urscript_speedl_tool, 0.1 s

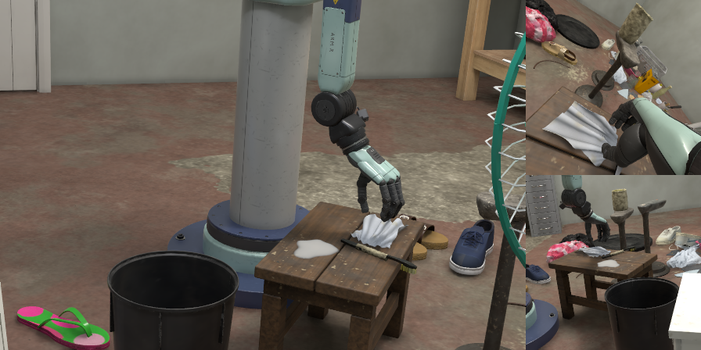R 283 662 1695, 0 100 0, 89 0 -46, 36, tips 15 21 124, 21 72 125, 4 72 125, -12 73 122, -27 74 109. Camera 995, 2 33 94, 100 -7 0

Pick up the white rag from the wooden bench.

speedl(in_tool([-0.002, 0.001, 0.007, 0.00, 0.00, 0.00]), a=5)
rq_move(159)
set_thumb([0.000, 0.000, 0.000])
set_index([0.000, 0.000, 0.000])
set_middle([0.000, 0.000, 0.000])
set_ring([0.000, 0.000, 0.000])
set_little([0.000, 0.000, 0.000])
